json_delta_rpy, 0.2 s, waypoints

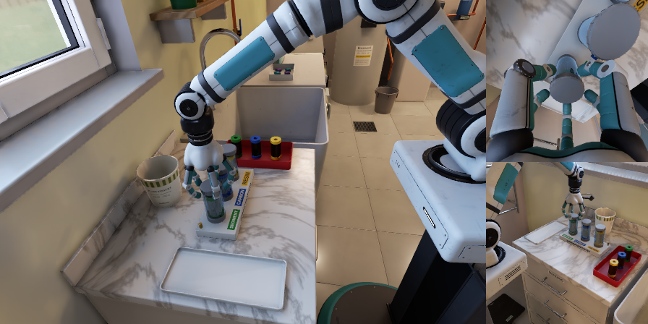R 662 -5 156, -1 0 -100, -90 43 1, 66, tips 0 -41 147, 39 -12 146, 24 34 146, -24 34 146, -39 -13 147. Base. Camera 479 557 650, 12 -80 -59, -99 -9 -8

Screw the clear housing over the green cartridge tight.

{"arm": {"position": {"x": 0.1, "y": 0.1, "z": -0.1}, "rotation": {"roll": 0.0, "pitch": 0.1, "yaw": -0.5}, "grip": 0.38, "thumb": {"thumb_x": 0.0, "thumb_y": 5.0, "thumb_z": 0.0}, "index": {"index_x": -4.0, "index_y": 1.0, "index_z": 0.0}, "middle": {"middle_x": -2.0, "middle_y": -4.0, "middle_z": 0.0}, "ring": {"ring_x": 2.0, "ring_y": -4.0, "ring_z": 0.0}, "little": {"little_x": 5.0, "little_y": 2.0, "little_z": 0.0}}}
